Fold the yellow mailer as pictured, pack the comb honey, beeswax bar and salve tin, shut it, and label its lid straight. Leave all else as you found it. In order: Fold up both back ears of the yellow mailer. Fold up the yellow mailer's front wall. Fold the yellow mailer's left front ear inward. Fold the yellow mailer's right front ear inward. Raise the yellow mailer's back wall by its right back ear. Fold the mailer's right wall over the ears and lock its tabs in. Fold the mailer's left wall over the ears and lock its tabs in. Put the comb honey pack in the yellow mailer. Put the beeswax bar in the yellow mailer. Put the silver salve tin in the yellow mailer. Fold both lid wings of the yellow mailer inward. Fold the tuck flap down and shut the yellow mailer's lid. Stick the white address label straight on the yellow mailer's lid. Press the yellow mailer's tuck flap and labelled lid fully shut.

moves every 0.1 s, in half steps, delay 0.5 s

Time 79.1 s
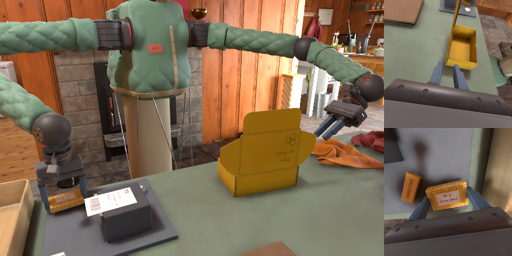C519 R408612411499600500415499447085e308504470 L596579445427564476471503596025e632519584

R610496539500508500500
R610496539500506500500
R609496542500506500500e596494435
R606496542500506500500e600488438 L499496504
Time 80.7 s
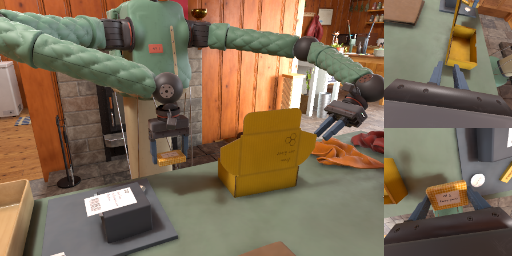C519 R483592435500600500408500460085e363496439 L597579445427564476471503596025e632519584

R607502515498504498500
R610498514498504498500
R612500514500504500500e623520509
R610502514500504500500e622520514
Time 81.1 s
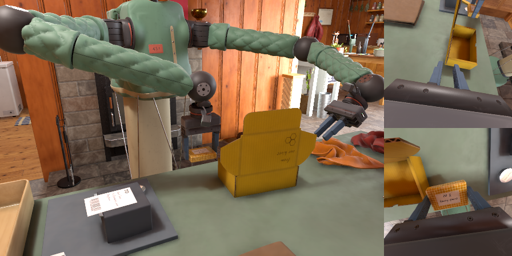C519 R506593441499600501407500464085e386497434 L597580445427564476471503596025e632519584

R608502511498504498500e614522521
R602506512498504498500e609528524
R572532510e587538521
R538562506500502500500
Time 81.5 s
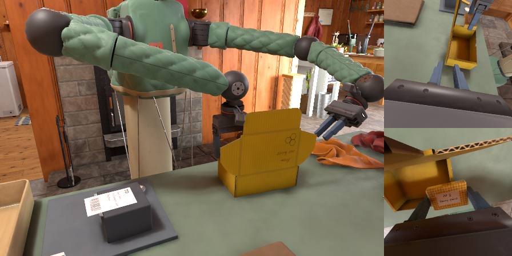C519 R530593444500600500406500467085e410500434 L597580445427564476471503596025e632518584

R510580500
R500578498
R496564501
R496544501
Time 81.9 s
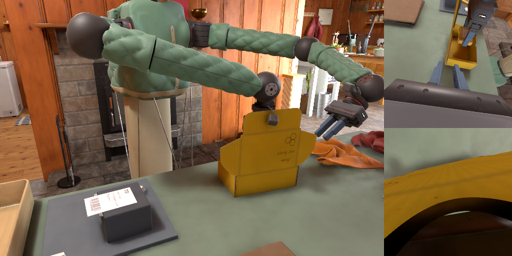C519 R553595447500600500405500470085e432502437 L597580445427564476471503596025e632519584

R498524500
R498518502
R498508502
R498502502500500498510
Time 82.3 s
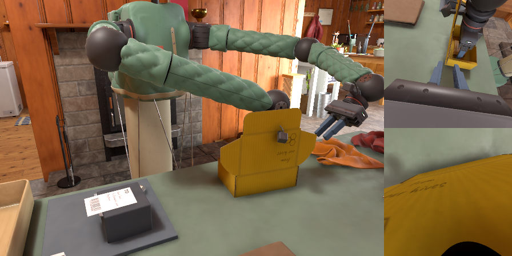C519 R559610447499600501404500471085e440511439 L597579445427564476471503596025e632520584

R496496501500500498506
R496496501
hold
hold
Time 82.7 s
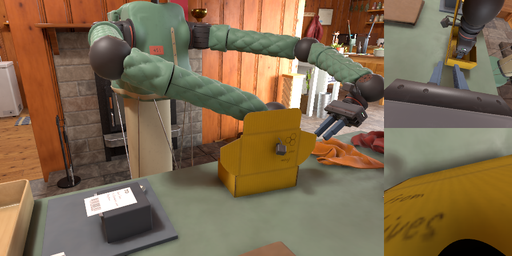C519 R559618447499600500404500471085e441516440 L597580446427564476471503596025e632520584

hold
hold
hold
R494496501
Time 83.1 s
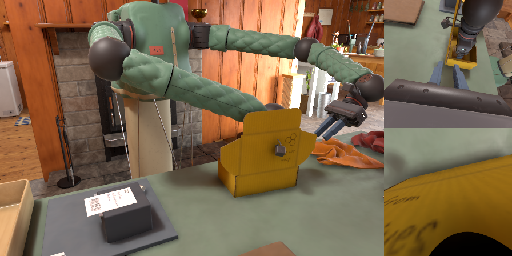C519 R559618447500600501404500471091e440516440 L597580445427564476471503596025e632520584

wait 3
R498478502
R498454502
R498424502e508466500
R496408501
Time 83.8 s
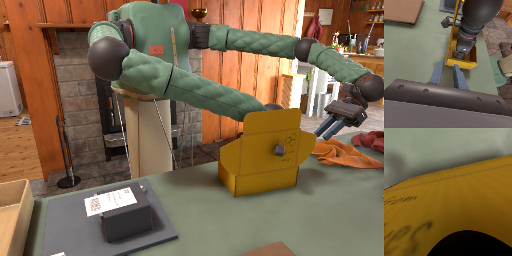C519 R558618447500600501404500471091e440516440 L597580445427564476471503596025e632520584

R484404499498502500500
R466420499
R434450494500504500500
R408478490502506500497
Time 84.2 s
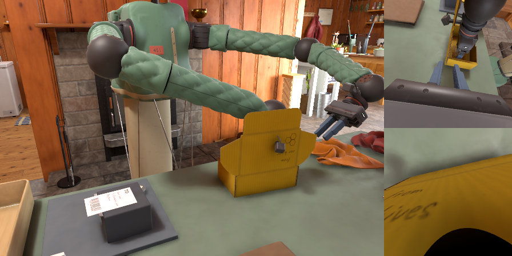C519 R558614447500600501404500471091e439514439 L597580445427564476471503596025e632520584

R390492486502508500500
R390494488500508502497e417498488
R392494489500508502500e414494491
R392494489500508500500e409498494
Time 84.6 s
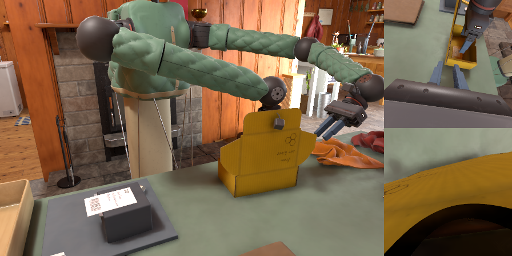C519 R555597447500600500404500472091e434503438 L597580446427564476471503596025e632520584

R390494488502508500500e408500498
R388492486502506502495
R389494484500508502500
R394494481500510500497
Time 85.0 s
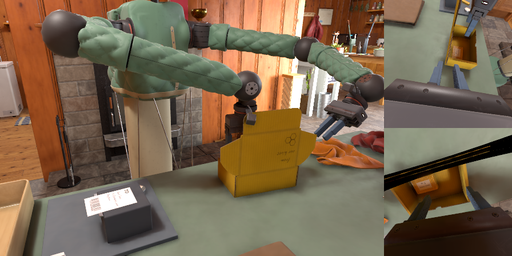C519 R534594445500600500403500476085e414500434 L597580445427564476471503596025e632519584

R393496474500512500500e409500513
R396496471500512500496
R395496467500512502500
R395500465500512502495
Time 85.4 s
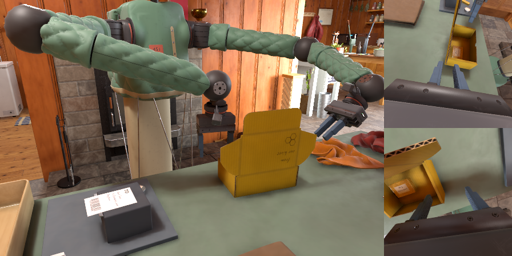C519 R512593442500600500402500482080e391497434 L597580445427564476471503596025e632520584

R398496463500514500500
R396496463500514500495e415502531
R397498465500514502500
R396496463500514502496
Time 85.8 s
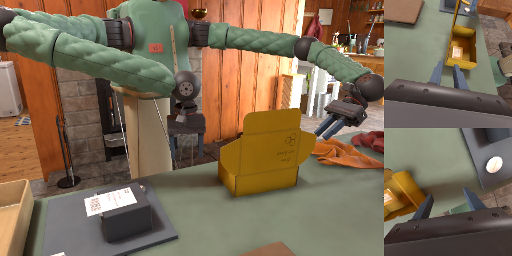C519 R490592437501600500401501490073e369496437 L597579445427564476471503596025e632519584

R399496466500514500500
R398496463500514500495
R401498466500512500500e438504538
R403506466500512502496e445504535
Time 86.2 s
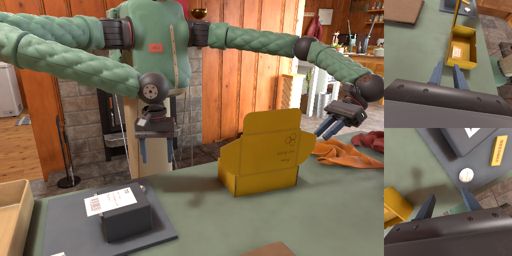C519 R468592429500600500400500499063e348497444 L597579445427564476471503596025e632519584

R422530473500510502500e464512523
R447554480500508502500e493518505
R475562492e512518490
R494548499e518514485
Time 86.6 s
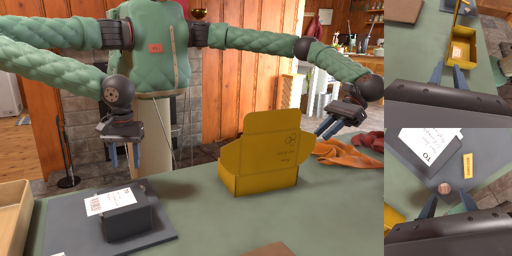C519 R447592422500600500400500509054e329498454 L596579445427564476471503596025e632519584

R500524502
R502504502498500500497
R501496504
hold
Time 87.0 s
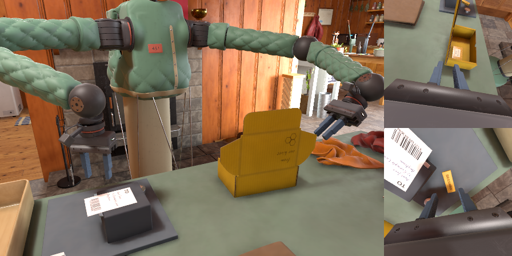C519 R430598416500600500401500516050e319500461 L596579445427564476471503596025e632519584

hold
hold
hold
hold
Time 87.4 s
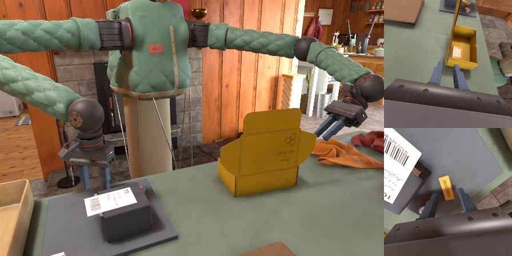C519 R429606415499600500401499517047e320502460 L596580445427564476471503596025e632520584

hold
R503496503
R503496503
hold
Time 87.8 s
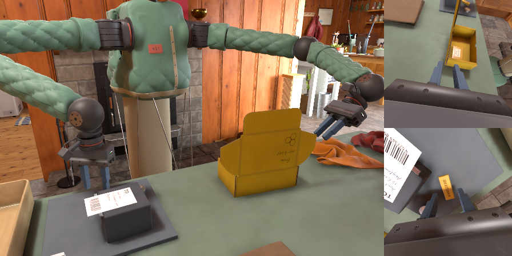C519 R429605415500600499401500517047e320502460 L596579445427564476471503596025e632520584

hold
R502508502502498500500
R502522502502496498500
R501534504500496498500
R501538504500496500497
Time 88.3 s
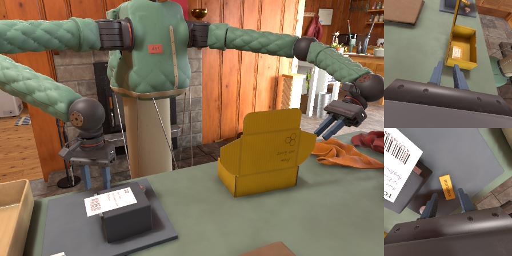C519 R430605415500600499401500517047e320502460 L596579445427564476471503596025e632520584

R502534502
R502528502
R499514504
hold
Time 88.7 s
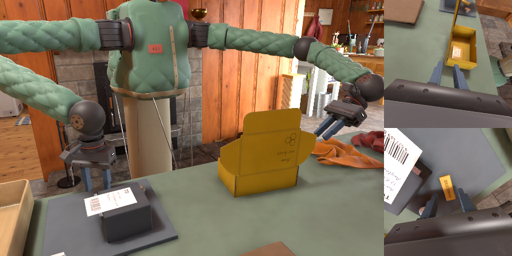C519 R430608415500600500401500516047e321503459 L596579445427564476471503596025e632520584

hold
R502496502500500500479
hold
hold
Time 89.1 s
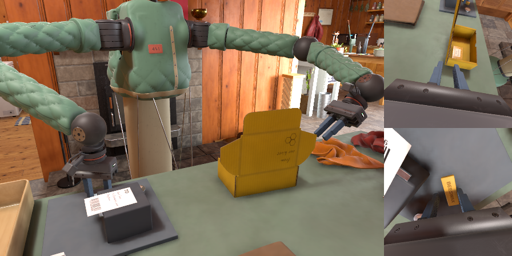C519 R430616415500600501401500514045e323506458 L596580445427564476471503596025e632520584

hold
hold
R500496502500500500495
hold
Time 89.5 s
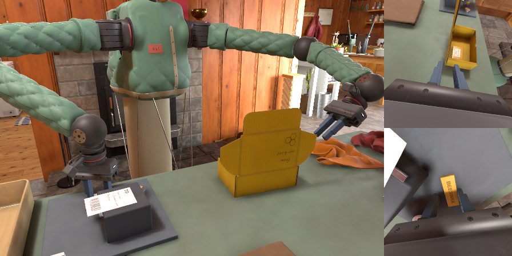C519 R430616415500600501401500514037e323506458 L596579445427564476471503596025e632520584

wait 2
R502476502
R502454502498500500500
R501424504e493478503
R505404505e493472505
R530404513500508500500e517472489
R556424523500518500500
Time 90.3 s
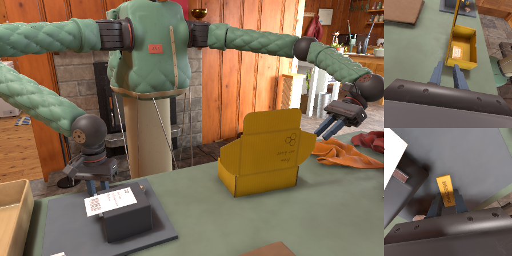C519 R430616415500600501401500514027e323506458 L596579445427564476471503596025e632520584

R583454533500526502500
R598480538500532500500
R602496541500534500500e594496445
R603498543500534498500e600494446
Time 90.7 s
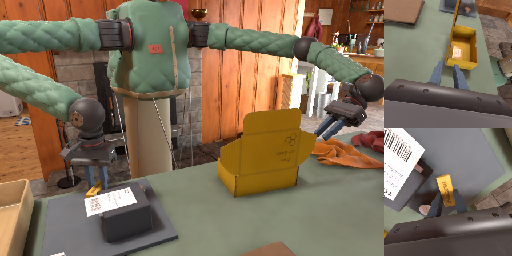C519 R430603416500600500401500514027e320502460 L596579445427564476471503596025e632520584

R603496543500534498500
R603496543500534500500
R604498541500534500500
R602496539498534500500e607502462
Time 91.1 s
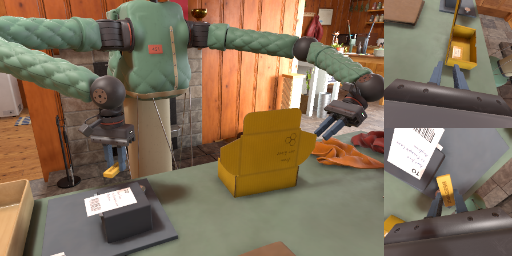C519 R446593421500600500405500531027e329498454 L597580445427564476471503596025e632520584

R602496539498534498500e608500466
R602496541500532498500
R600496540500532500500
R602500537500532500500
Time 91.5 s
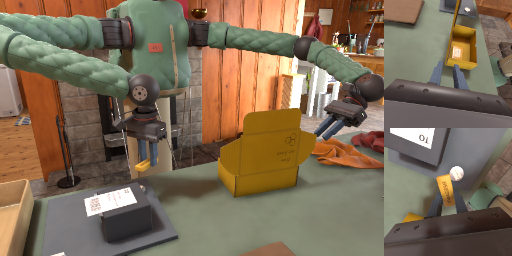C519 R468593429500600500416500554027e348498444 L596580445427564476471503596025e632519584

R603500535500530498500e614510484
R605502533500530498500
R602500531498528500500
R600502530498528500500
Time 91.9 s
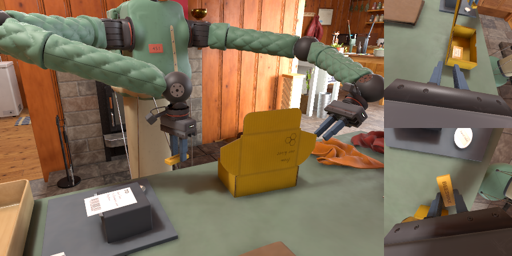C519 R489593437500600500431500573027e369497437 L597579445427564476471503596025e632519584

R598506528498528498500
R591516526500526498500e609526508
R560542517500516500500
R529566508500508500500
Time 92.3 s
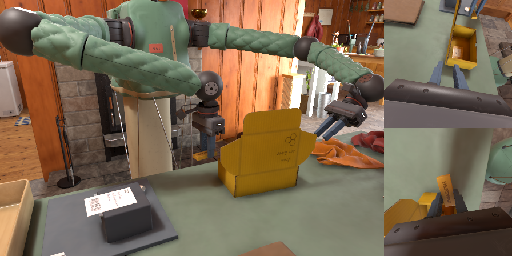C519 R512593444500600500450500586027e391499434 L597580445427564476471503596025e632519584

R504582501
R496576501498500498500
R496556501
R498538502
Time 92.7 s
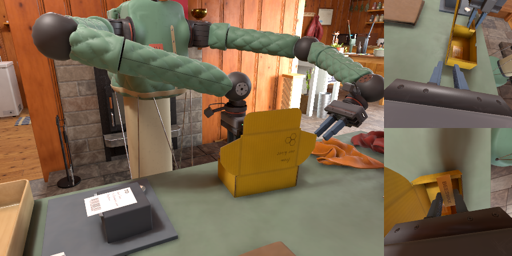C519 R533596450500600500468500595027e412502434 L597580445427564476471503596025e632519584

R498524500
R498518502
R498508500
R498502500500500500510
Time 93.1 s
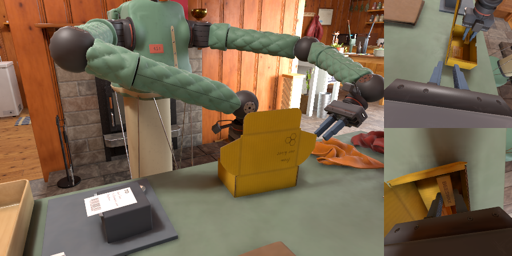C519 R537611450500600500471500596027e419511435 L597580445427564476471503596025e632519584

R498498500500500500507
R498496502
hold
hold
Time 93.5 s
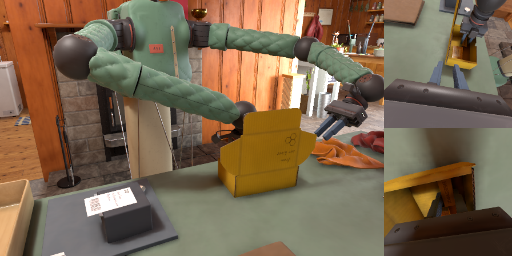C519 R537618451500600499471501596027e420515435 L597580446427564476471503596025e632519584

hold
hold
hold
R494498499
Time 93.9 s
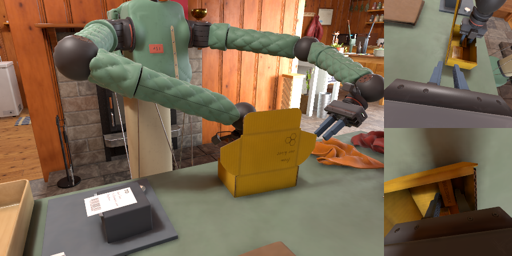C519 R537619450500600499471501596034e420515436 L597580445427564476471503596025e632519584

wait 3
R498478502
R498456502e504482499
R498426502e498468498
R494408501e495456497
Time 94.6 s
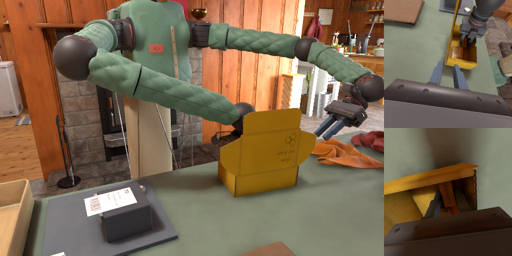C519 R536619450500600499471501596034e420515435 L597580445427564476471503596025e632519584

R484404497500498500500
R468418495500492500504
R438446484500484500500
R409476476502478500507
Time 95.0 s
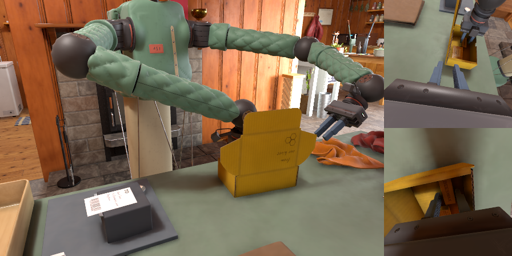C519 R536615450500600499471501596034e419513435 L597580445427564476471503596025e632519584

R393492473502476500500
R395492473500476500504e412494501
R395494473500472500500
R395494473500468500504
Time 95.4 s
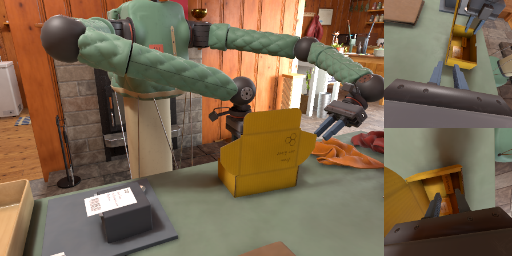C519 R533597450500600499469501595034e413502434 L597580445427564476471503596025e632519584

R397498473502466502500
R405494475502466502505
R413496477500466500500
R416498480500466500504e433498518
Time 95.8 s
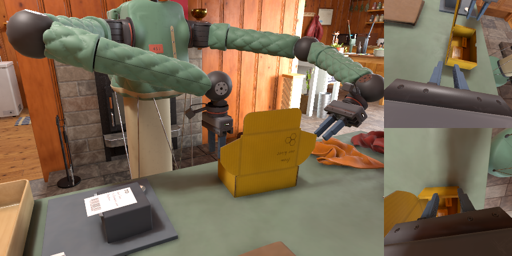C519 R513594444501600499453501588045e393499434 L597580445427564476471503596025e632519584

R418498480500466500500e435498518
R420496480500466500504e440500520
R420494480500464502500e442500520
R418502482500464502505e444510522
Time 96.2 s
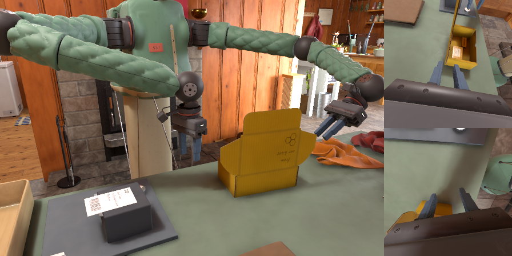C519 R492593439500600500433500574054e371498437 L597579445427564476471503596025e632519584

R422500481500464500500e443508524
R422508481500466500500e445508525
R438530484500472500500e468516515
R455556490500480500500e489526506
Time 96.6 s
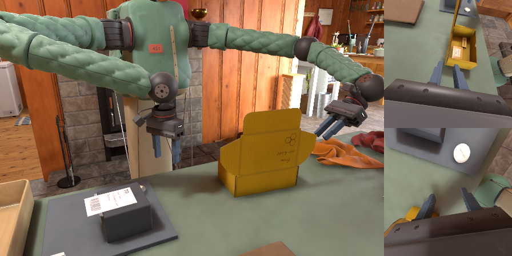C519 R476592434501600500417501556062e355497442 L597579445427564476471503596025e632519584

R476562497e507526495
R492548500500496502500
R502522500
R501508504
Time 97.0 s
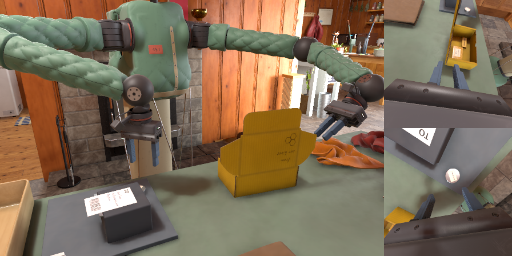C519 R459594430501600500405501532067e339498448 L596579445427564476471503596025e632520584

hold
hold
hold
hold
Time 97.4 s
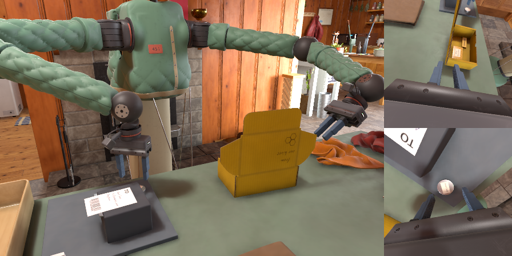C519 R453605428501600500403500523067e337502450 L596579445427564476471503596025e632519584

R502498502
R503498503
hold
hold
